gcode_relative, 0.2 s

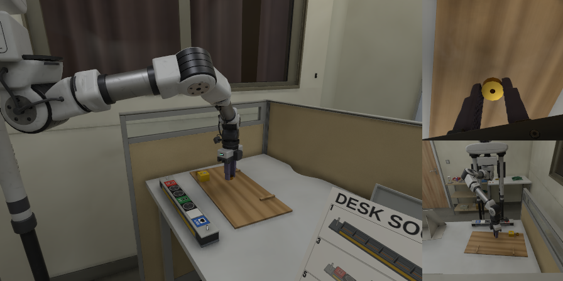R 806 60 68, 0 -1 -100, 93 36 -1, 26. Base. Camera 326 -648 480, 46 84 -29, 87 -49 -1

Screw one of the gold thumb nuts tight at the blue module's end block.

G91 G1 X-25.7 Y-27.4 Z17.0 A0.2 B0.1 C6.6 S18.3
